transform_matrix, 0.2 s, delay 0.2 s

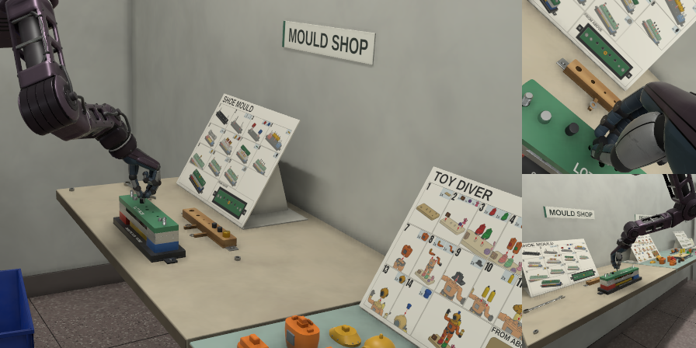R 302 -232 108, 0 0 -100, 97 -25 1, 4, tips 13 30 105, 20 48 105, 5 45 106, -8 35 50, -18 34 45. Base. Camera -592 -1534 594, 67 69 -27, 72 -69 4
matrix: 0.252 0.968 0.005 0.302 0.968 -0.252 -0.002 -0.232 -0.001 0.005 -1.000 0.108; gripper: 0.004; thumb: 0.013 0.030 0.105; index: 0.020 0.048 0.105; middle: 0.005 0.045 0.106; ring: -0.008 0.035 0.050; little: -0.018 0.034 0.045
base: 0.000 0.000 0.000

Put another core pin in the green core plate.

matrix: 0.252 0.968 0.005 0.304 0.968 -0.252 -0.003 -0.234 -0.001 0.005 -1.000 0.102; gripper: 0.000; thumb: 0.013 0.037 0.103; index: 0.019 0.045 0.104; middle: 0.005 0.041 0.103; ring: -0.009 0.035 0.050
